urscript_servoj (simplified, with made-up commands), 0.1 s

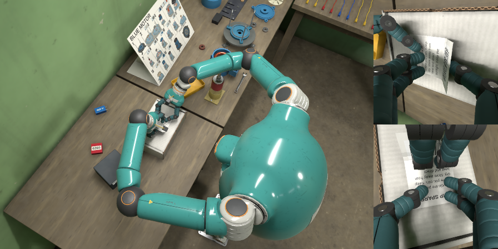R joints 58 54 -46 107 80 -62 56, 484 -80 894, 18 57 -80, 98 -7 17, 22, tips 0 -19 145, 12 20 147, -12 20 146. L joints 85 41 -68 91 94 -67 -24, 478 -21 914, -3 -43 -90, -4 90 -43, 31, tips 0 25 145, 12 -23 146, -12 -23 147. Torso joints 471. Base. Camera 124 471 2086, 19 -42 -89, -87 -48 5
right: servoj([1.0051, 0.9405, -0.8104, 1.8612, 1.4016, -1.0741, 0.9710])
right: rq_move(210)
right: set_thumb([0.000, -0.019, 0.145])
right: set_index([0.012, 0.020, 0.147])
right: set_middle([-0.012, 0.020, 0.146])
left: servoj([1.4751, 0.7110, -1.1927, 1.5888, 1.6436, -1.1651, -0.4157])
left: rq_move(193)
left: set_thumb([0.000, 0.025, 0.145])
left: set_index([0.012, -0.023, 0.146])
left: set_middle([-0.012, -0.023, 0.147])
set_torso([0.471])
set_base([0.000, 0.000, 0.0000])

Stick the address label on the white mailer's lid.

right: servoj([0.9996, 0.9350, -0.8178, 1.8545, 1.3908, -1.0693, 0.9677])
right: rq_move(207)
right: set_thumb([0.000, -0.021, 0.146])
left: servoj([1.4774, 0.7119, -1.1913, 1.5893, 1.6451, -1.1663, -0.4153])
left: set_thumb([0.000, 0.024, 0.146])
set_torso([0.470])
set_base([0.000, 0.000, 0.0001])
